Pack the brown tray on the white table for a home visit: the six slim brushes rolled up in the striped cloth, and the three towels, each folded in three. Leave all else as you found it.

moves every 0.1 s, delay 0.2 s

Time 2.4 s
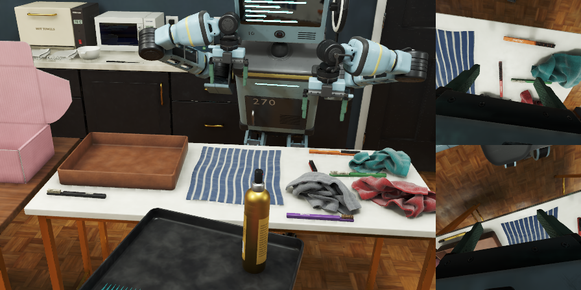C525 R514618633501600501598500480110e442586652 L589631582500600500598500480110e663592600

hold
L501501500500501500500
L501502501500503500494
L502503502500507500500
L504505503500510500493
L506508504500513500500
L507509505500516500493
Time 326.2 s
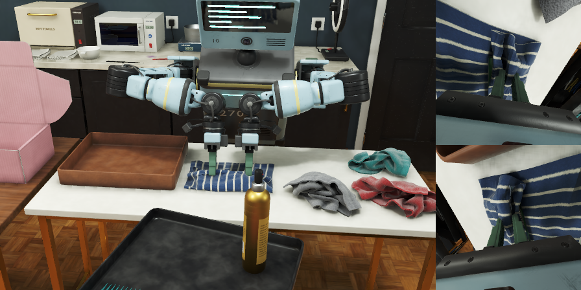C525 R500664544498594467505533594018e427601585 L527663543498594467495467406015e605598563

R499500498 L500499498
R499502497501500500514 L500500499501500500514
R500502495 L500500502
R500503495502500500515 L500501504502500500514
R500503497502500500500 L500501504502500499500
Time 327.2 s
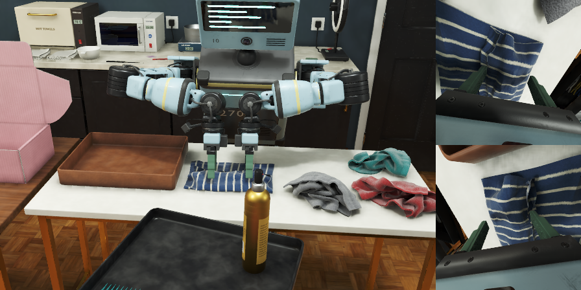C525 R499663542499596472505528596091e428601584 L527663544498596472495472404090e604598562

R500501499502500500500 L500501500502500500500
R500502500502500500500 L500502499502500500500
R500504500 L500504500
R500506500 L500505500
L500505500
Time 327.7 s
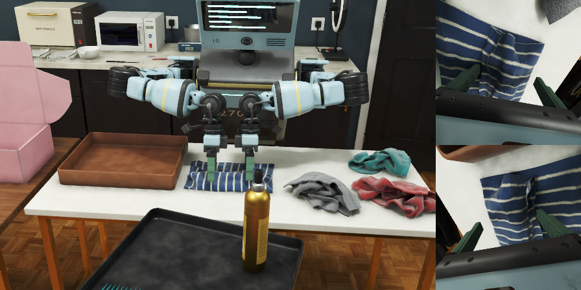C525 R499664542499597476505524597110e429602584 L527663544499597475495475403110e604599562

R500502499 L500503499501500500500
R500502496502500500500 L500502497503500500500
R500503494505500500500 L500503494504500500500
R500504494507500499500 L500504493506500500500
R500505495508500499500 L500505494508500500500
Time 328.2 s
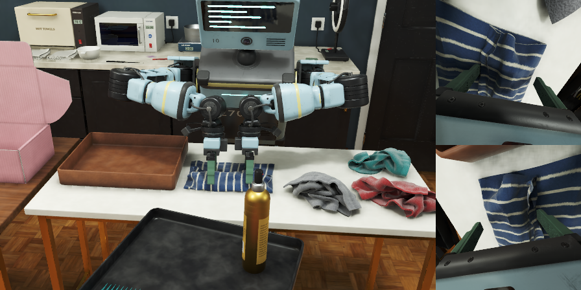C525 R499666541498598478505522597110e429603583 L527665543499598478495478403110e604601562

R499505496509500500500 L500505496510500500500
R500505498509500500500 L500505497510500500500
R500506499509500500500 L500505498509500499500
R500505500508500500500e507502496 L500505499508501499500e495505499
R500502500505500499500 L500503499505501500500e496502499
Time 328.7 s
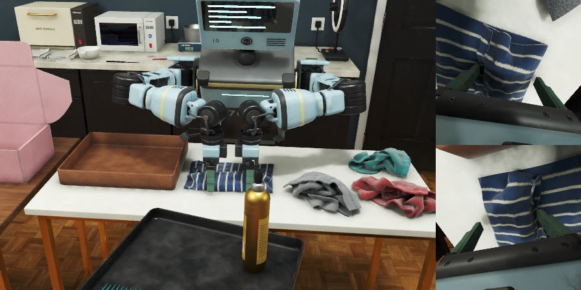C525 R499669539499600494505506600110e432606581 L527667541499600494495494400110e603605561

R500501500
R500501500500500500500 L500500500
hold
R500500500500500500497 L500500500500499500497
R500500501 L500501499500499500496
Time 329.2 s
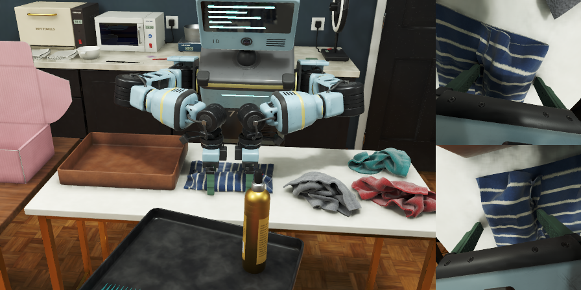C525 R499669539500600500505500600110e434608580 L527668540500600500494500400110e602606560

R500500502500500500497 L500501499500500500497
R500500503 L500500499
R500500503499500500497 L500500499500500500497
L500500498
R500500501500500500497 L500500498500500500497
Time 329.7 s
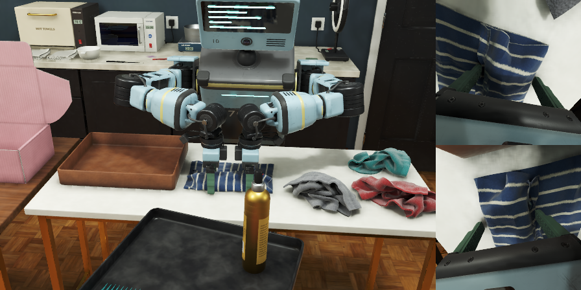C525 R499669540500600500505500600101e434607580 L527669540500600500495500400101e601607560

L500500498
R500501500500500500497 L500500498500500500497
R500501499 L500500498
R500500498500500500497 L500500497499500500497
R500500498 L500500497
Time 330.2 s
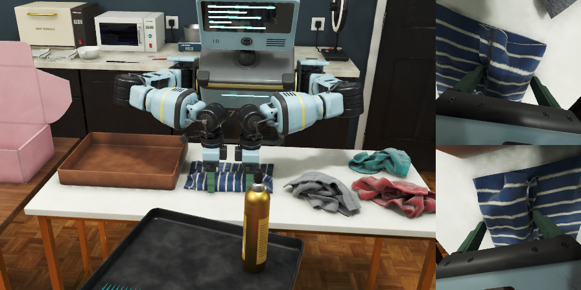C525 R499670540500600500505500600095e433607580 L527669539500600500495500400095e601607560

R500500497500500500497 L500500497500500500497
R499500497 L500500497
R499500497500500500497 L500500497500500500497
R500500497 L500500497
R500500497500500500497 L500500497500500500497
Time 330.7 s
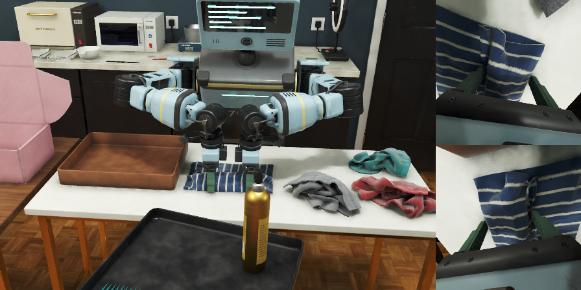C525 R499669539500600500505500600086e434608580 L527669537500600500495500400086e601607560

R500501497 L500501497
R500501497500500500497 L500501497500500500497
R500500497 L500500497
R500500497500500500497 L500500497500500500497
L499500498
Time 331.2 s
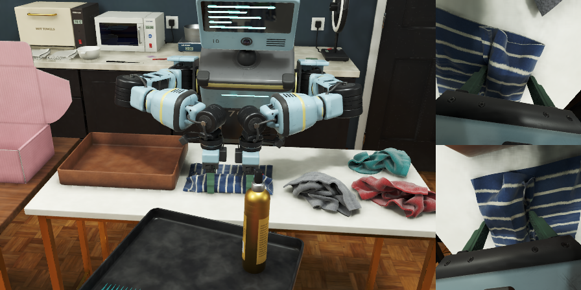C525 R499670537500600500505500600080e434608580 L527669536500600500495500400080e600607560

R500500498499500500497 L499500499500500500497
L500500499
R500500499500500500497 L500500499500500500497
hold
R500501500500500500497 L500500500500500500497
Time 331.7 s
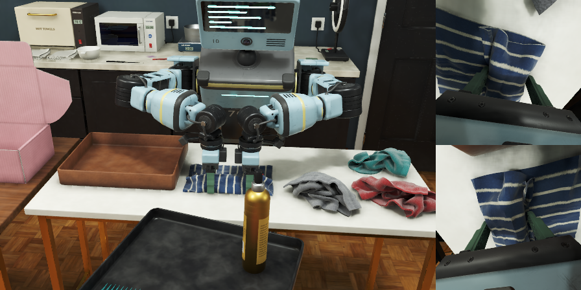C525 R499669536500600500505500600071e435608579 L527669535500600500495500400071e600608560

hold
R500500500500500500497 L500500500500500500497
hold
R500500500500500500497 L500500500500500500497
hold
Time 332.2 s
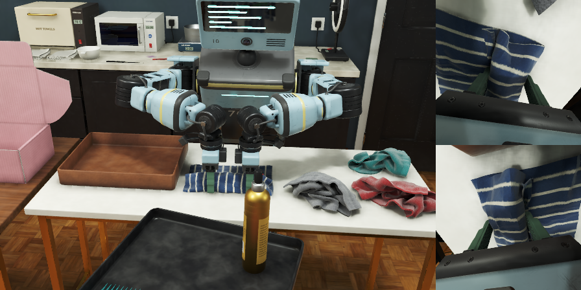C525 R499669536500600500505500600066e435608579 L527669535500600500495500400065e600608560

R500501500500500500497 L500500500500500500497
hold
R500500500500500500497 L500500500500500500497
hold
R500500500500500500497 L500500500500500500497
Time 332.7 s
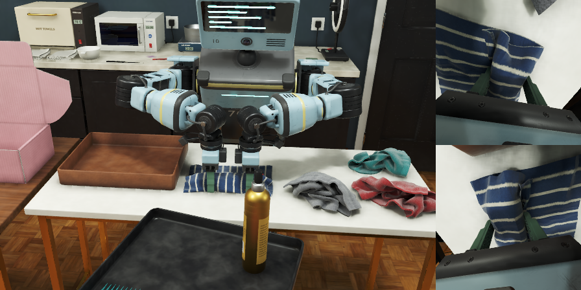C525 R499670536500600500505500600057e435608579 L527669535500600500495500400056e600608560

hold
R500501500500500500497 L500500500500500500497
hold
R500500500500500500497 L500500500500500500497
hold
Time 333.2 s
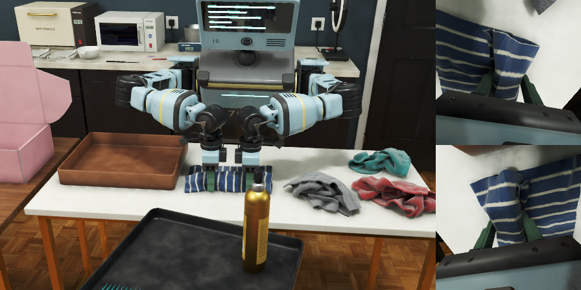C525 R499669536500600500505500600051e435608579 L527669535500600500495500400050e600608560

R500501500500500500497 L500501500500500500497
hold
hold
R500501500500500500497 L500500500500500500497
hold
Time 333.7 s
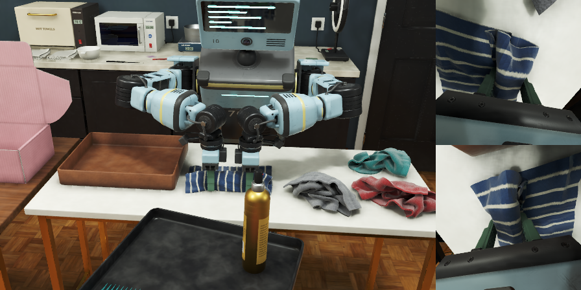C525 R499669536500600500505500600046e435608579 L527669535500600500495500400045e600608560

R500501500500500500497
hold
R500501500500500500497 L500500500500500500497
L500500500500500500496
R500501500500499500497
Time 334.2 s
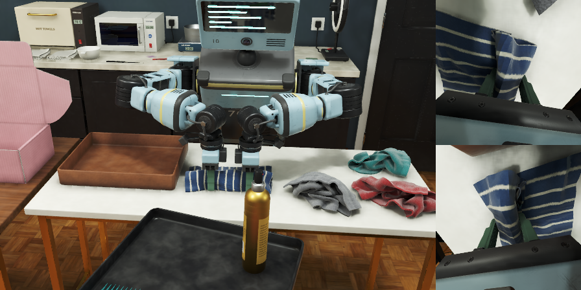C525 R499669536500600500506500600039e435608579 L527669535500600500495500400039e600608560

L500500499500500500497
hold
L500501500
R500502500500500500497 L500501500500500500497
hold
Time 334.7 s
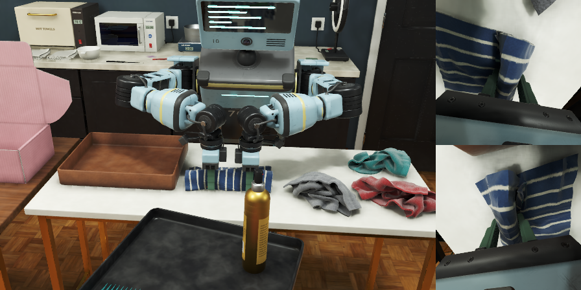C525 R499669536500600500505500600037e435608579 L527668535500600500495500400036e600608560

R500501500500500500497 L500500500500500500497
hold
hold
hold
hold
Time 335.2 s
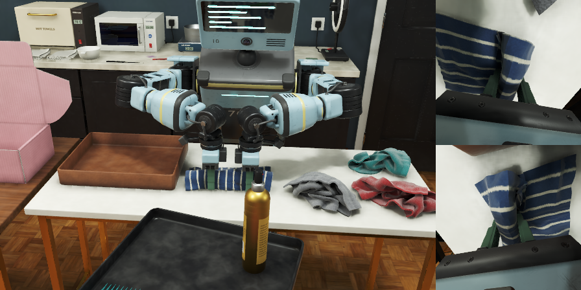C525 R499669536500600500505500600033e435608579 L527669535500600500494500400032e600608560

hold
R500501500498500501500 L500500500499500500500
R500500500496500501500 L500499500497500500500
R500500500494500500500e496493503 L500499500494499500500
R500499500492500500500 L500498499491499500500
R500498501489500500500 L500497500489500500500
R500498501488500501500 L500497500488500501500
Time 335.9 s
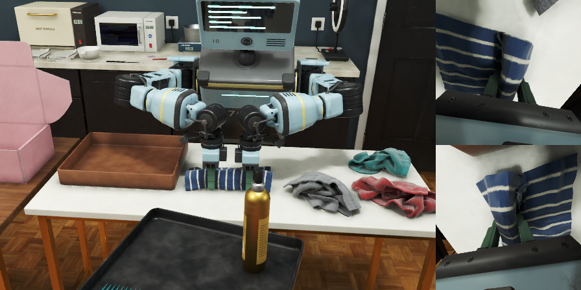C525 R499669536500600495505505600033e434607580 L527668535500600495495495400032e601607560

R500497500487500501500 L499496500487500501500e505488503
R501497500487500500500 L500496500487500500500
R500497501487500500500 L499496500487500500500
R500498501487500501500 L499497500488500501500
R501497501487499501500 L500497500488500501500
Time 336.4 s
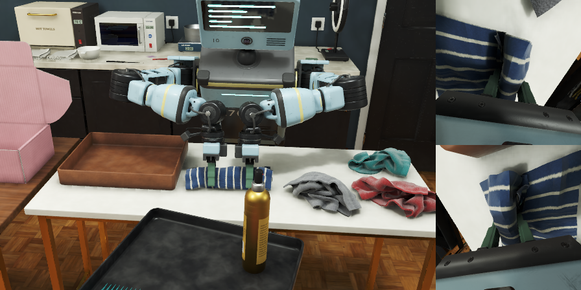C525 R499668537499596473505527596032e430604583 L527667535499596473495473404032e603601562

R501497501488499501500 L500497501487500501500
R500497501488500501500 L499497501487500501500
R500498501487500500497 L499497500487500501500
R501498501487500500496e499498501 L500497500487500500500
R500498501487500501508 L500497501487500500500e494494501
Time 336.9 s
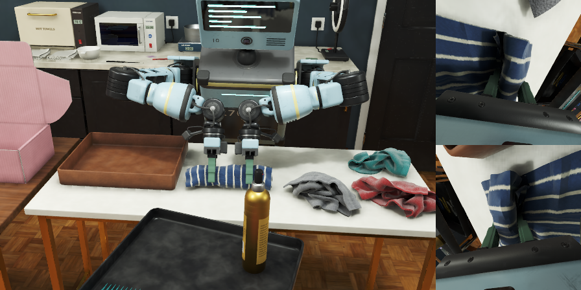C525 R499666537497587451505549587032e428603584 L527666536497587451495451413032e603599562

R500498501488500501500 L499497501487500501500
R500498501488500501500 L499497501487500501500
R500499501487499501500 L500498501487499501500
R500499501487499501500 L500498501487500501500
R500498501488500501500 L500498501487500500500
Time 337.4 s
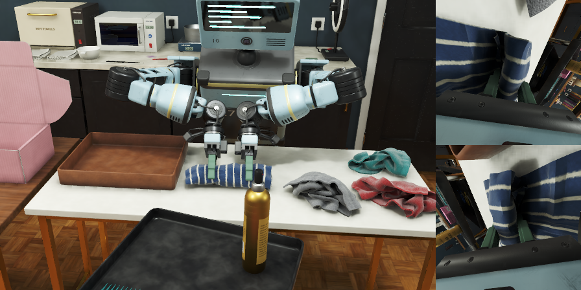C525 R499665537496573432504569573031e427603584 L527664536496573431496431427032e600597562

R500498501488500501500 L500497500488500500500e488499500
R500499501489500501500 L500498501489500500500
R500499501490500501500 L500498501490500500500
R501499501493500501500e504501497 L500499501493500501500
R501500500496500500500 L500499500496500501500
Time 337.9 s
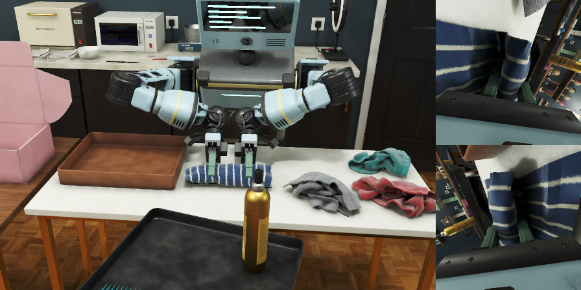C525 R499664538496555417503583555031e429607582 L527663536495555417497417445032e595597562

R500500500498500500500 L500500500498500500500
hold
hold
hold
R500499500500500500510
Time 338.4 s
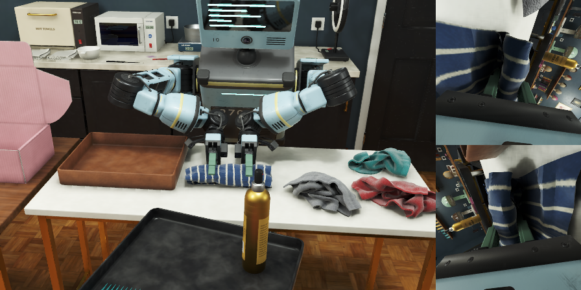C525 R499664538495548413503587548031e430608582 L527663537495549413497413451032e593598562

R500498499500500500509
hold
R500499500500500500505
R500497504502500500500
R500496507503500500509
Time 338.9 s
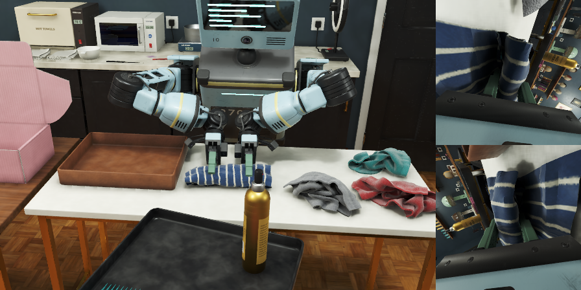C525 R499663538495548413503588548040e430608582 L527663537495549413497413451032e593598562

R501497508503500500500
R501497509504500500507
R501496508505500500500
R500497506506500500507
R500497506507500500500
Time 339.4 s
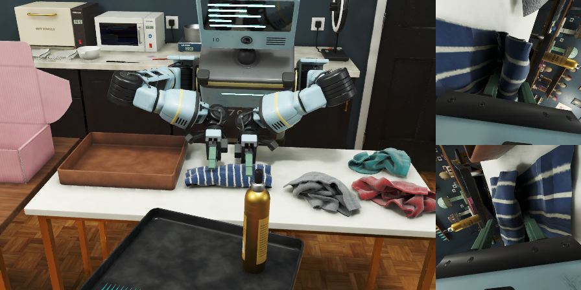C525 R499662541495553415503585553057e430606582 L527663536495549413497413451032e593598562

R500497506507500500508e497492503
R500498504509500499500e496490505
R501498502511500499508
R500498501512500500500 L500500500
R500497500512500499506
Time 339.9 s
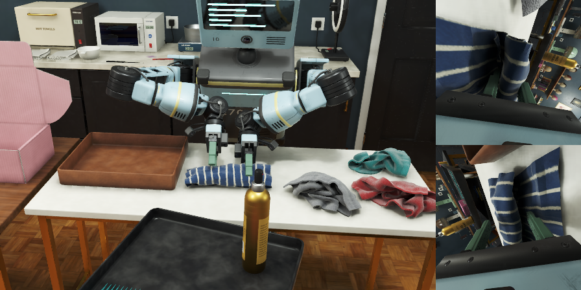C525 R500660544496563423504577563072e428602584 L527663536495549413497413451032e593598562

R500501499514500499500
R500502498517500499506
R499503498518500499500
R500503498518500499500
R500502498518500499500e504498498
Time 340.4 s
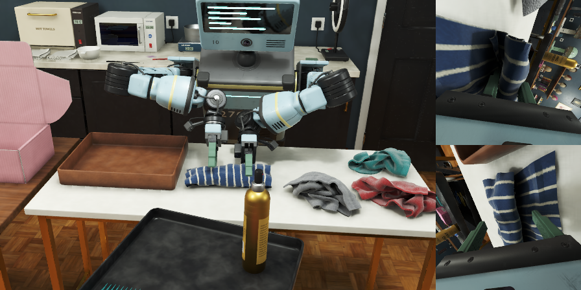C525 R500660544497581442505558581092e426600586 L527663536495549413497413451032e593598562

R500502499519500499500
R500502500519500499500
R500503500519499499503
R500502500518499500500
R500502500518500500500
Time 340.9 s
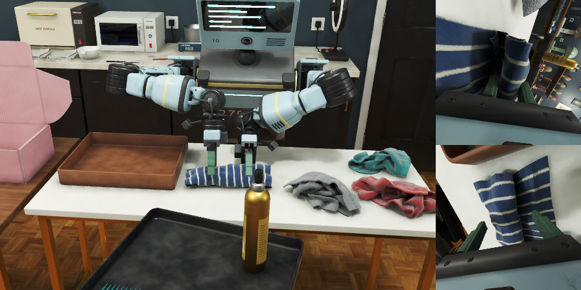C525 R499661543499596474506526596092e428600585 L527663537495549413497413451032e593598562

R500502501518501499500
R500502501518500499497
R500503501518500499496e514507492
R501502501517500499500
R501502501514500499500
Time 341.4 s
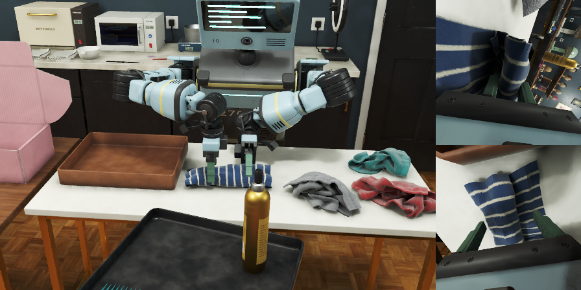C525 R499662544500600508505492600094e434605580 L527663536495549413497413451032e593598562

R500501502511500500500
R499501502509500500500
R500501501508500500500
R500501500505500500500
R500500500502500500500
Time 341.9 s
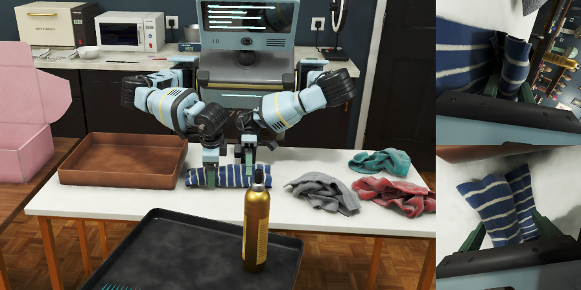C525 R499663545502594533505467594091e440609577 L527663536495549413497413451032e593598562

hold
hold
R500501500500500500497
R500502499499500500500
R500504498498500500497
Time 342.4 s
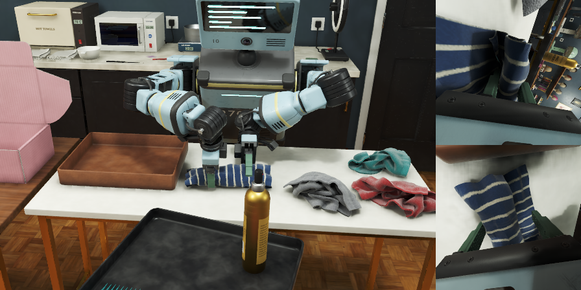C525 R500663545502593537505462593091e442610576 L527663536495549413497413451032e593598562

R500505498497500500500
R500505498498500500497
R499503498
R499502498499500500497
R500502498
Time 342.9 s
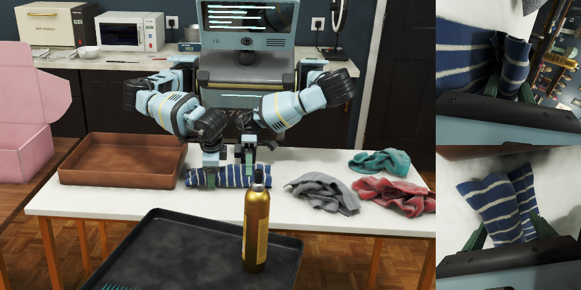C525 R500665544502594535505465594082e441610577 L527663536495549413497413451032e593598562

R500501498500500500497
R500501498
R500501499500500500497
R500501499
R500501498500500500497
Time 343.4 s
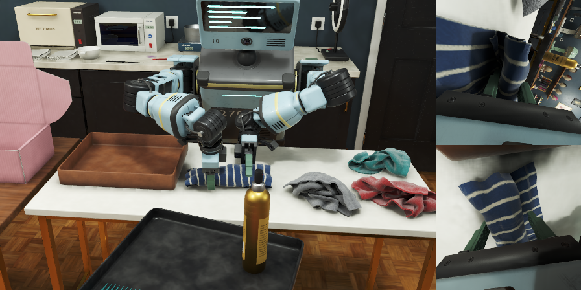C525 R499666543502594534505466594073e441611576 L527663536495549413497413451032e593598562

hold
R500501499500500500497
hold
R500500499500500500497
R500500499
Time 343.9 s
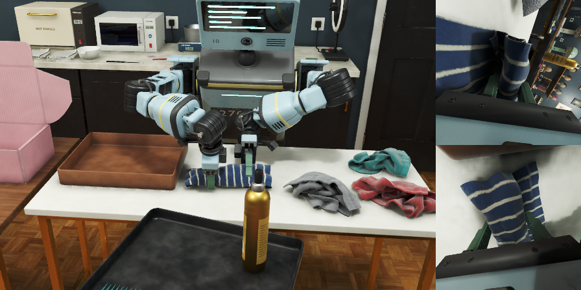C525 R499667542502594534505466594067e442611576 L527663536495549413497413451032e593598562

R500500499500500500497
hold
R500500500500500500497
hold
R500500500500500500497
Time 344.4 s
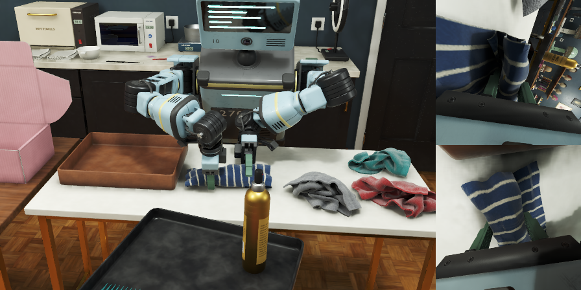C525 R499667542502594534505466594058e442611576 L527663536495549413497413451032e593598562

hold
R500500500500500500497
hold
R501500500500500500497
hold
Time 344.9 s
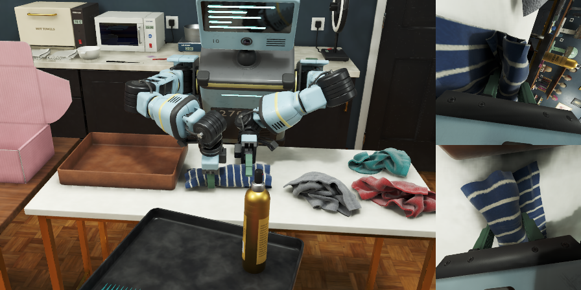C525 R499667542502594534505466594053e442611576 L527663536495549413497413451032e593598562

R500500500500500500497
hold
hold
hold
hold
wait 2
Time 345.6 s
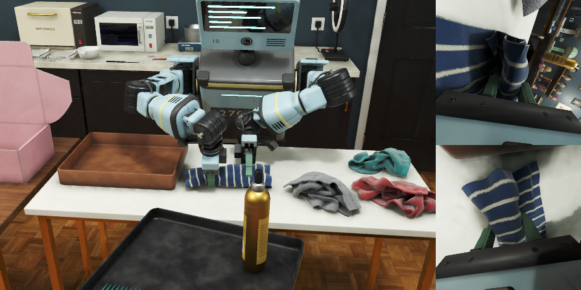C525 R499667542502594534504466594049e442611576 L527663536495549413497413451032e593598562

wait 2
L500499500500499500503
L500498500500499500508
L500497500
R500500500500500500497 L500498500500500500505
L500498503501500500500
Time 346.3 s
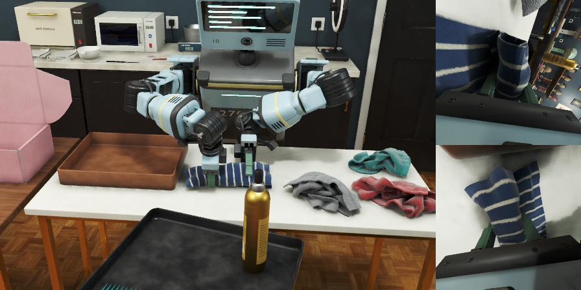C525 R499667542502594534504466594047e442611576 L527663536496549413497413451040e593598562

L500497507503501500505
R500500501500500500497 L501496509503500500500
L501496509504500500507
L500497507505500500500
L500497506506500500507e505492502
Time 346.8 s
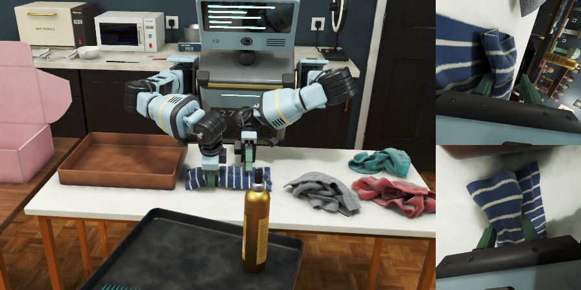C525 R499667542502594534504466594044e442611576 L527661539496551414497414449050e594597562

L500497506507500500500
L500497506507500500508
L500498504509500500500
L501498502511500500508
L501499501512500500500
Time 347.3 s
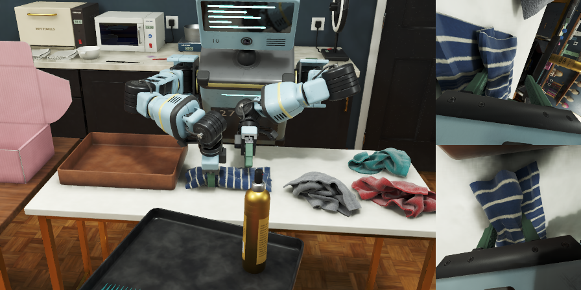C525 R499667542502594534504466594044e442611576 L527659542496561421497421439072e596594563

L500500500512500499507
L500501498514500499500
L500502498517500499507
L501503497519500499500
L500503497519500499500
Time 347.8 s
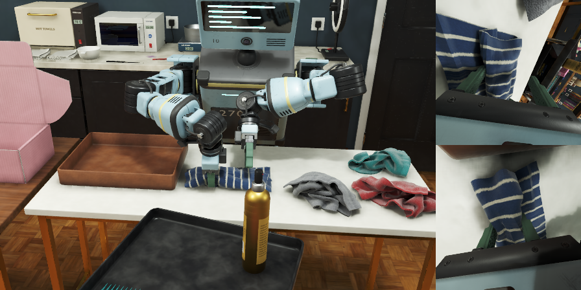C525 R499667542502594534504466594043e442611576 L527659543497577436496436423087e602594563

L500502498518500500500e503505499
L500502499518500500504
L500502499518500499500
L500503499519500499500
L500502500519500500500
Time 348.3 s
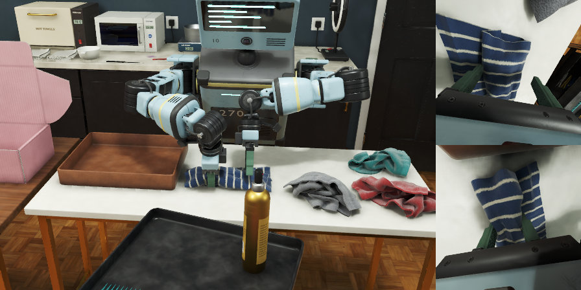C525 R499667542502594534504466594043e442611576 L527660542498594467495466406098e605597563

L500502500518500500500
L500503500518500499500
Re500499500 L500503500518500499500e488510497
L500502501518500499500
L501502501518500499500
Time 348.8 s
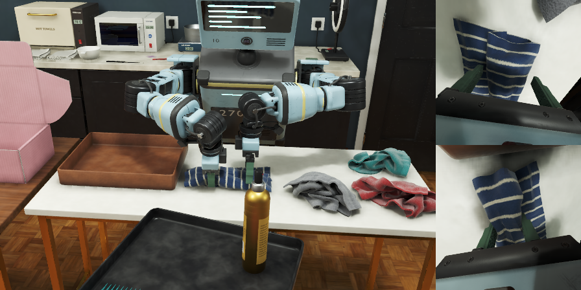C525 R499667542502594534504466594043e442611576 L527661541500600501495501400098e602604561

L500502501514500499500
L500502501510499499500
L500502502508500500500
L500502502507500500497
L500503500
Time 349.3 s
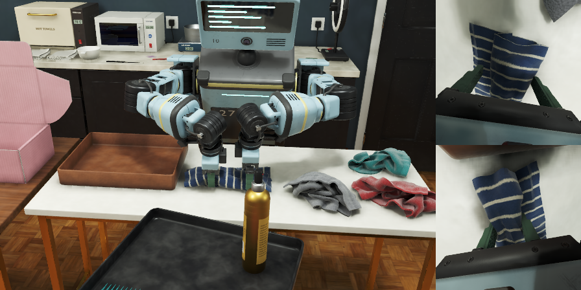C525 R499667542502594534504466594043e442611576 L527662542502596529495529405098e596609560

L500503499501500500497
L500504499
L500505499499500500497
L500504499
L500503499499500500497
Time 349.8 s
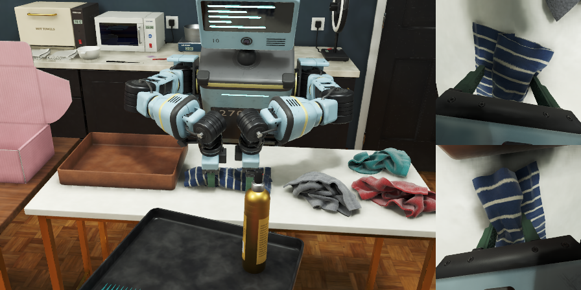C525 R499667542502594534504466594043e442611576 L527663542502593536495536407092e594612559

L500502499
L500502500500500500497
L500503499
L500503498500500500497
hold
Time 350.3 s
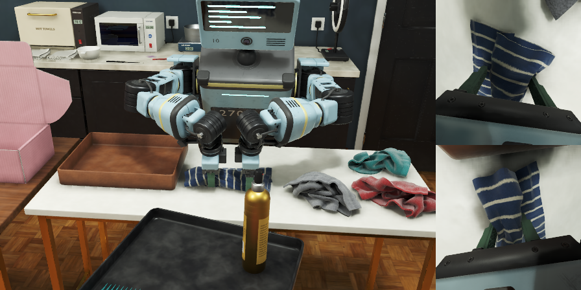C525 R499667542502594534504466594043e442611576 L527665541501594534495534406083e594612559

L500503499500500500497
L500503498
L500503498501500500497
hold
L500503500501500500497
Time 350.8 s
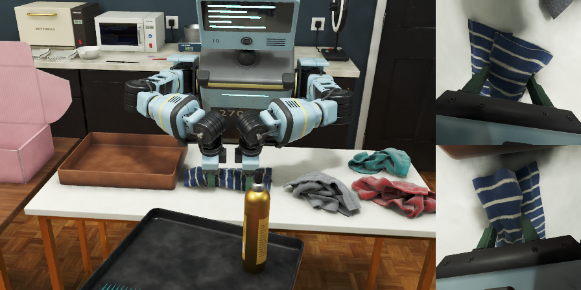C525 R499667542502594534504466594043e442611576 L527665541501594533495533406076e594612559

hold
L500502500500500500497
hold
L500502500501500500497
hold
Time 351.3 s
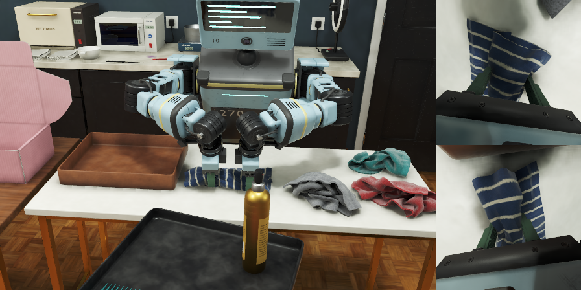C525 R499667542502594534504466594043e442611576 L527665540502594533495534406066e594613559

L500501501501500500497
hold
L500501500500500500497
hold
L500501500500500500497
